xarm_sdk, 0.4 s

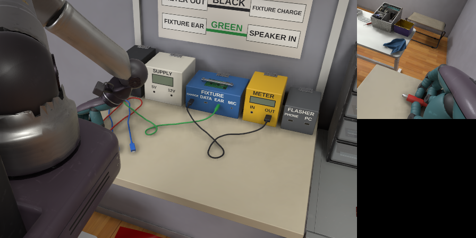R 415 153 -5, -37 5 -93, 14 99 0, 0, tips 18 35 105, 19 56 106, 7 44 72, -10 40 64, -21 40 57. Base. Camera -256 -306 579, 80 23 -55, 28 -96 1
arm.set_servo_cartesian([414.8, 153.0, -5.3, 180.0, -22.2, 171.8])
arm.set_gripper_position(0)
arm.move_thumb(18.1, 35.3, 104.8)
arm.move_index(18.7, 56.0, 106.4)
arm.move_middle(6.6, 43.7, 71.7)
arm.move_ring(-9.6, 40.5, 63.6)
arm.move_little(-21.2, 39.7, 57.1)
base.move(0.0, 0.0, 0.0)

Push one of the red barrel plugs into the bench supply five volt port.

arm.set_servo_cartesian([415.5, 152.4, 6.4, 180.1, -22.2, 171.8])
arm.move_thumb(19.1, 47.6, 99.2)
arm.move_index(20.7, 44.0, 100.7)
arm.move_middle(6.6, 43.7, 67.2)
arm.move_ring(-9.6, 40.4, 59.2)
arm.move_little(-20.2, 40.6, 54.7)
base.move(-0.1, 0.0, 0.0)
